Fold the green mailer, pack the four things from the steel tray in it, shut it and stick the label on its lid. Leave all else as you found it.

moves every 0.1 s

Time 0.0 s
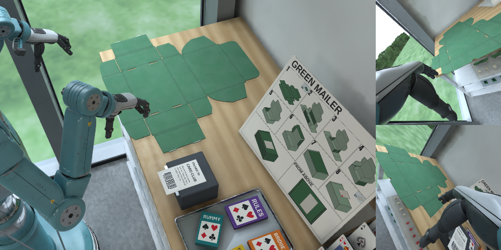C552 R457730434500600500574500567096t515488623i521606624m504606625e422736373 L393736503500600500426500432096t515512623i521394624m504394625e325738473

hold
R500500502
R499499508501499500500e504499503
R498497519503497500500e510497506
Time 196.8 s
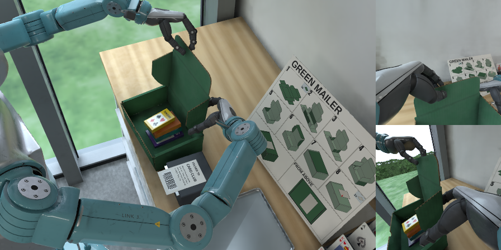C552 R508733441427561529538500593096t516490624i522603625m504603626e498703343 L499700476545573448414521454010t515466625i521440625m504440626e389700497

Lt500495500i500505500m500506500
Lt500495500i500506500m500506500
Lt500495500i500506500m500506500
Lt500493498i500506498m500502499
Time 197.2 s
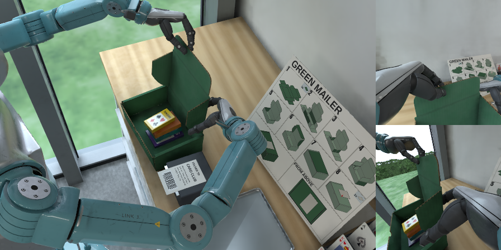C552 R508733441427561529538500593096t516490624i522603625m504603626e498703343 L499700476545573448414521454001t515462625i521445627m504447626e389700497

Lt502481491i499513493m500505496
Lt504470484i498520489m501508494
Lt504468483i498521489m501509495
Li498522489m501509495
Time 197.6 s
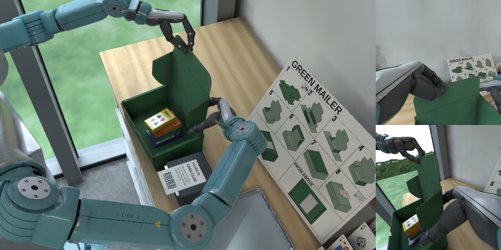C552 R508733441427561529538500593096t516490624i522603625m504603626e498703343 L499700476545573448414520454000t517459624i522446625m505448624e389700497

hold
R500499500 L500498500
hold
L500498501
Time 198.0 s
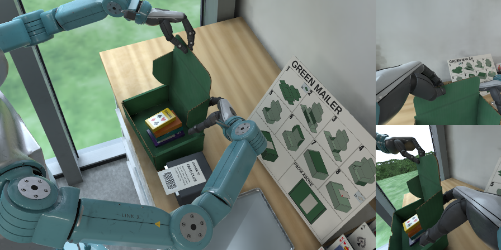C552 R508732441427561529538500593096t516490624i522603625m504603626e498703343 L499700476545573448414520454000t516459624i521446625m505448624e389700497

hold
hold
hold
R498499499 L494500497503500494500
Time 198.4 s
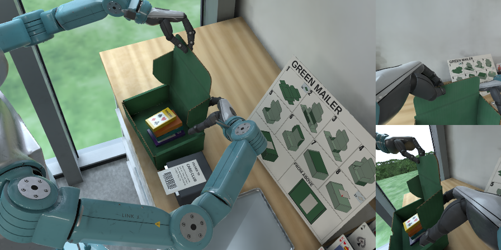C552 R508732441427561529538500593096t516490624i522603625m504603626e498703343 L499700476545573448414520454000t516459624i521446625m505448624e389700497

R497499498 L487500493507500487500
R497499498 L483501491509500484500
R497499498 L484501491508500484500
R497500498 L485501491508500484500t502471485
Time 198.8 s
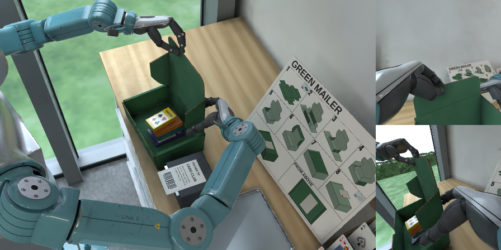C552 R506732440427561529538500593096t516490624i522603625m504603626e498703341 L493700473561566457422545458000t517458623i521445625m505448624e380708497

R497500498 L484501491508500484500
R498499498 L485502492508500484500
R498499498 L486504493509501484500
R497499498 L488505493509501484500
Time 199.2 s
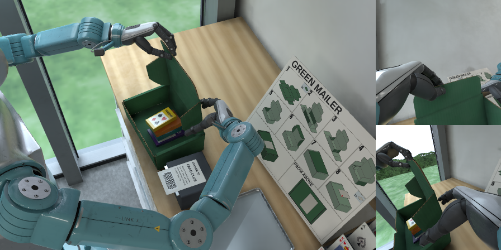C552 R505732439427562529538500593096t516490624i522603625m504603626e498703340 L487701470576555465435567465000t517458623i521445626m505449624e371718494

R497499498 L489506493508500484500
R497499498 L490507494508500484500i498524488m500508496
R497500498 L490509494508500484500
R498500498 L491511495508500484500
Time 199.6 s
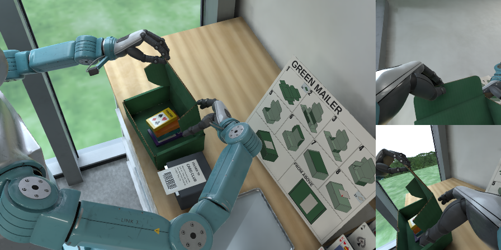C552 R504731438427562529538500593096t516490624i522603625m504603626e498703338 L483703468587540470453584474000t518458623i522444626m505449624e363727487

R498499498 L491513494509500484500
R498499498 L492517495509500485500
R498500498 L493521495508500486500t499473487i497526487
L497517497505500492500
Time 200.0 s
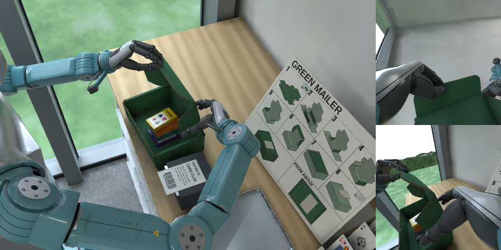C552 R503731437427562530538500593096t516490624i522603625m504603626e498703337 L479707465594523474473595485000t518456623i522443626m505447625e359734479

R500500500
L503507501500500501500t500475487m500511494
hold
hold
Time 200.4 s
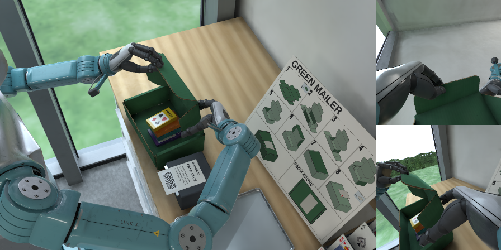C552 R503731437427562529538500593096t516490624i522603625m504603626e498703337 L479708465594522474474596486000t517456623i521444626m506447625e358735478

hold
R499500500 L501513499499500503500t499477489i498523489m499509496
R497500499 L498521498499500504500t498483492i498519491m498507496
R497501498 L498526498498500505500t498487494i499517493m498507497
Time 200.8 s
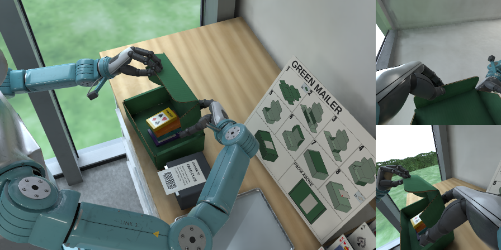C552 R502731437427562529538500593096t516490624i522604625m504603626e498703336 L478712465594523474472595485000t515458624i520446625m504445626e357736477

R497501498 L499524499497500506500t499488495i499514494m499507497
R498500499 L500517500497500506500t500488496i500510496m501506498
Li498505498
Ri500497501 Lt502487495i499504498
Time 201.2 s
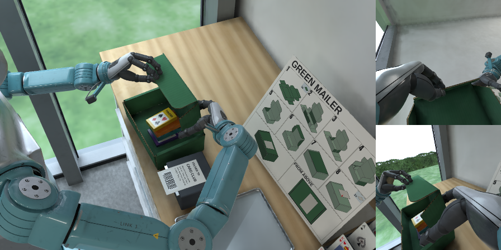C552 R501731437427562530538500593096t516490624i521605624m504603626e497703335 L477716464593526473469594483001t513461624i522449624m504442627e355737476

Lt502488496
Rt500503501i500496502m500498500 L502506501t502492497i500504498m500507497
R500499501t500506502i500494502m500499500 L500507499498500504500t500497499i500502499m500503499
R501498503t500509502i500492502m500498500 L498507497498500506500t500501500i500499500m500499500
R501497503e502495502 L496507495497500507500t500502500i500498500m500499500
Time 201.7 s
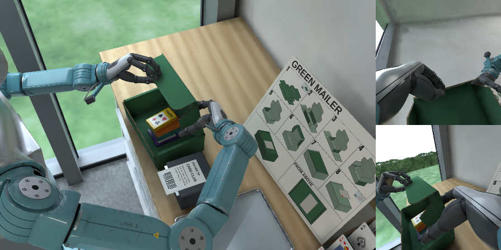C552 R502730437427561530538500593091t516495625i521600626m504602626e498703336 L476717463592528473466592482003t513462624i521447624m505440627e354737475

R501496503 L496507494497500506500t501501500i500499500
R501496502500501499500 L496506494497501506500t501501500i500499500m500501499
R501497502t500501500 L496505494498501506500t500503500i500498500m500500499
R501498502t500502500i500503499 L497504498504500508500t501508500i500490500m500496498
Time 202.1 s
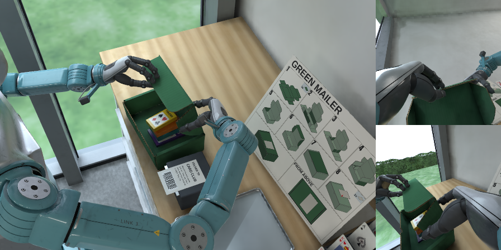C552 R502729438428562530539500592083t516499626i521593628m504601626e498701336 L474718461590534472460589480008t513463624i521445625m505435628e351737475

R501499502 L499502501510498509500t501503500i500494500m500502497
Rt499498499i500507498m500496500 L500501504513498510500t502506500i499488500m499500496
R500500502t499498499i500502498 L499500504513498510500t501503500m499504497
Rt500499499i500500498m500496500 L499500505514498510500t501508500i499489500m499498497
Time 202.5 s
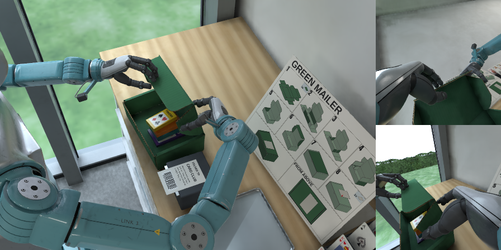C552 R502729439428562530539500592082t515500625i521594627m504598626e498701337 L473719462585548481450586493023t515470624i521433625m504430626e350732482

R500500502t500501499m500496500 L499500504514498510500t500504500i500498501m499502498
Rt500502500i500502499m500496500 L499501504514498510500t500509500i500495501m499497498
R501500502t500503500i500499500m500496500 L498501504513498510500t500505500i501499500m500500498
Rt500503500i500498500m500495500 L498500504514498510500t500509500i500493500m500494499
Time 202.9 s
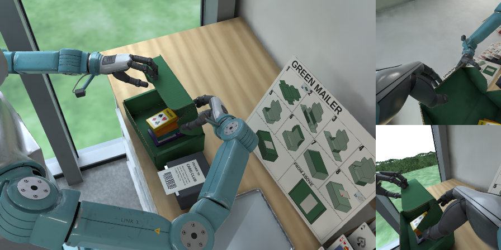C552 R502728439428562530539500592078t515501625i521593626m504594626e498701337 L472719464578562495438578509037t515477624i521426626m503426624e352725490

Ri500498500m500495500 L499500504514498509500t500503500i500499500m500498500
R500500501t500503500i500498500m500496500 L499500504514498509500t500507500i500494500m500493501e509481516
R500500502t500503500i500498500m500497500 L499500503514498508500t501504500i500499499m500497501
Rm500498500 L499500504514499503500t501509500i500494499m501493501
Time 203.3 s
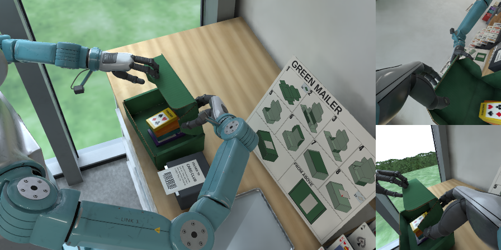C552 R502728440428562530538500592071t515504625i521591626m504589626e498701338 L471719466571570509430568521048t515483624i522418626m503421624e356718496

Rt500502500m500498500 L498501505515500498500t500504500i499499499m501498501
R500500501i500498500 L498502505516500495500t500508500i499495500m500493501
Rt500502500m500498500 L498502505516500495500t500503500i499500500m500498500
R500500501 L498502504516500495500t500508500i500496500m500493500
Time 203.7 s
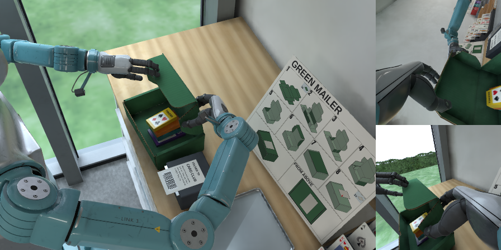C552 R502728440428562530539500592067t515506625i521589626m504587626e498701338 L470719468573563527432563537064t515491625i521409625m504415625e354718496

R500499501t500502500i500501500 L498502504516500494500t500503500i500500501m500497500
Rt500505500i500499500m500498500 L498503505516500494500t500508500i500496500m500492500
L499503505516500494500t500503500i500500501m500497500
R500500501t500505500i500497500m500498500 L499503506516500494500t500508500i500496501m500492500
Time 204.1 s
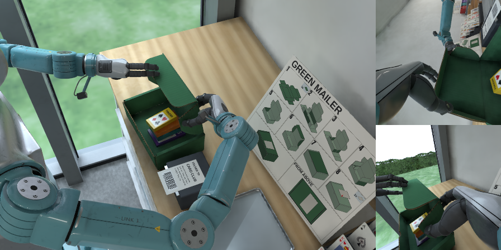C552 R502728441428562530539500592062t515510625i521589626m504585626e498701338 L469719471578548540438559552077t515497625i521403624m504408625e351721493

Rt500505500i500496500m500497500 L499502506515501494500t500510500i500494501m500490500
L502503505511506492500i500495500m500491500
R498500500t500504500i501495500m500497500 L505504504507511490500i501498500m500495500
Rt500504499i501495499m500497499 L506505503506515489500
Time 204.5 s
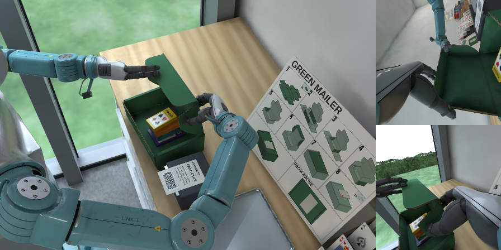C552 R502728441428562530539500592057t515513625i520587626m504583626e498701339 L470719473586531540449556566095t515507625i520395624m504399625e348724491

R497500499i501494499m500497499 L505505502505515489500i502502501
R494500497t500503500i500495500m500497500 L501509498503514490500t500496501i501506502m500502500
R490500495m500497500 L497512493502512491500t500494501i501508502
R488501494t501500500i500498500m500498500 L493514491504510494500
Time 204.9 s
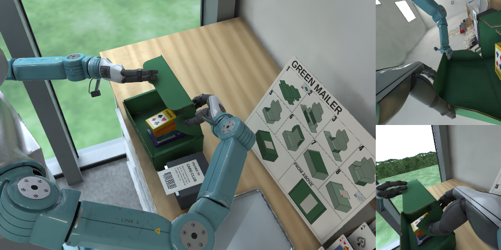C552 R500728440428562530539500592051t515516624i521584625m504580625e498701336 L471722472596516523472558577091t515505625i520398625m504400625e347730484

R488503494t501499500i500499500m500499500 L490515492505507496500t500496501m500502500
R488504494t500499500i500501500 L489516494506506498500t500496501i501505501m500503500
R489504494m500501500 L489517494506506498500i501504501m500502500
R489505494t500499500i500502500m500502500 L489517494507506498500t500499500i500501500m500499500
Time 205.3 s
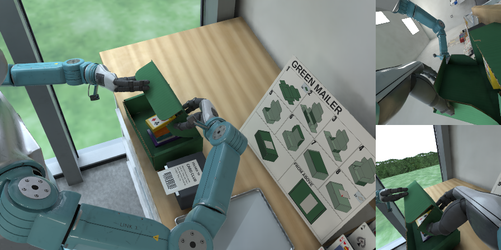C552 R495729437428562530539500592053t515515624i521584625m504581625e498702332 L467727469599510514483552583083t515500626i520401626m504403625e344732481

R490504495t500498500i500503500m500502500 L490515494506505498500t500502499i500499500
R494503497m500502500 L494510497504503499500
Rt500498500i500501500
Ri500498500m500501500
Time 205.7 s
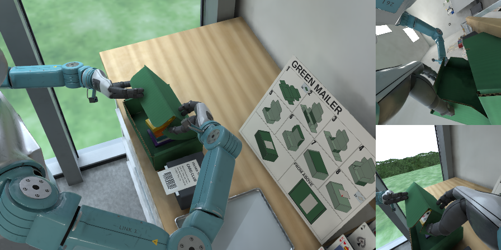C552 R493730436428562530539500592057t515513624i521586625m504584625e497703330 L464731467599507510488548587087t514502625i518399625m504401625e343733480

R500500500 Li502501500
hold
L501500499t500499500i502502500
R499499501500501501500 L501494501497500500500i503502500
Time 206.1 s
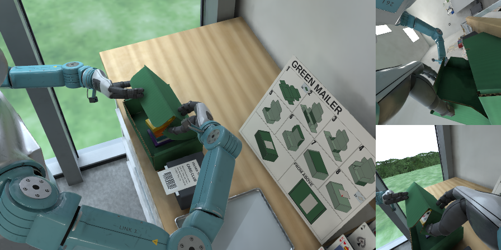C552 R493730436428562530539500592057t514512624i521584625m504584625e497703330 L464731467599507510488548587087t514502625i519400625m504401625e343733480

R498498501500502500500m500499500 L501489503494500500500i503503501
R497499500 L500493503t501499501
R496500499 L498501500500501500500
R496502498 L497505499502501500500
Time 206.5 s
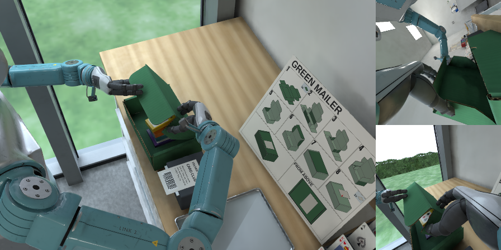C552 R492730436428562532540500591058t514512624i521585625m504585625e497702329 L463729467599507509489552585087t515502626i521399625m504401625e343732480

R496502498500500501500 L497507498503501500500
R496501498 L498507498503501500500i500504501
R497501499m501497500 L498506498503501501500t500500499i500505501
R498501499m501496500 L499504499
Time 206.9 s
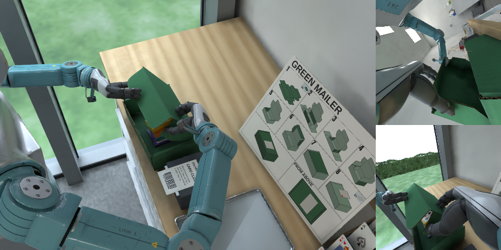C552 R490730435428562532541500591058t514512624i521584625m504585625e497702328 L462731467599507507490548587086t515502626i520400625m504401625e342732480

Lt500500499
Li501504501
Rm500496500
L500501500501499500500t500501501i501503502m500499500
R499500500500500500500 L498501498499495503500
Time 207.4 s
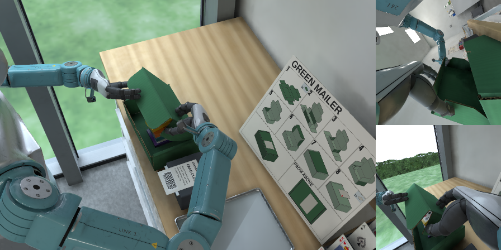C552 R490730435428562532541500591058t514512624i521584625m505585626e497702328 L462731467599507507490548587087t515503625i520400626m504401625e341732480

R498500499i500501500 L496501496498490506500i500502501
R498501499500501500500 L495501495497488507500m500499500
R498501499t500499500m500497499 L495501495497488507500t500501500i501500500m500498500
R498501499 L495501494497488507500i501500500
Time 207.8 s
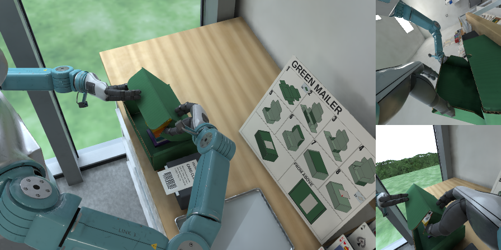C552 R490730435429562533542499591058t514512624i521585625m504585626e497702327 L460732465597516520475550583088t515503625i519401626m504400625e336732479

R498501499t501498500i500501500m500497499 L495501494496488507500t500502499i502501500m500501500
R497501497499501500500t501494500i500504500m500501500 L497501492492493509500t501501500i502500500
R497501496t501496500i500502500m500499500 L500501491487498511500t501496501i501503501m500503500
R497501495t500491500i500506500m500505500 L502500490485500511500t500492501i501505501m500504500
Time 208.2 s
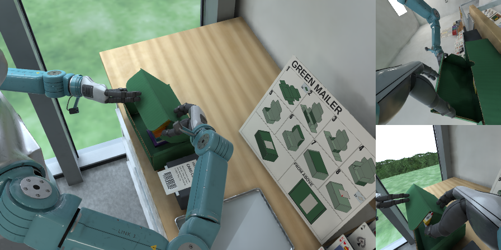C552 R489730434429562533542500591063t515509624i521587625m504587625e497702325 L458733463591530530459553574090t515505625i520401626m504400625e334729482

R498501495t500497500i500501500m500501500 L503501490485500511500t500495501i501503501m500502500
R498501495t500492500i500506500m499507500 L503501490485501511500t500495500i501503500m500502500
R498501496t500497500i500502500m499503500 L503501490484501512500t500500499
R498501496t500492500i500508500m499509500 L502501490484501512500t500497500i501503500m500502500
